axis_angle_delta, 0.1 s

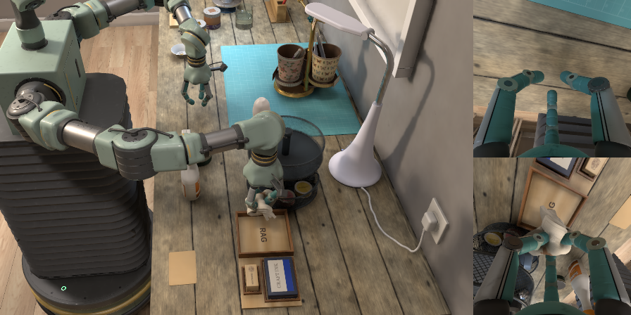R 599 -402 142, -1 0 -100, -99 15 1, 18, tips 0 -13 146, 13 14 144, -18 8 145. L 459 152 56, 0 0 -100, 66 -75 0, 30, tips 0 23 147, 20 -12 147, -21 -12 147. Base. Camera 459 -1199 1065, 7 72 -69, 100 -9 0

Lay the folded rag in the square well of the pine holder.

right position: 0.7 -0.9 -3.1; rotation: 0.00 -0.07 1.00 6.5; gripper: 0.4; thumb: 0.0 1.5 -0.8; index: -1.1 -1.2 -0.8; middle: 1.9 -0.8 -1.0
left position: 0.0 0.0 0.0; gripper: 3.0; index: 0.0 0.0 0.0; middle: 0.0 0.0 0.0
base: 0.0 0.0 0.0
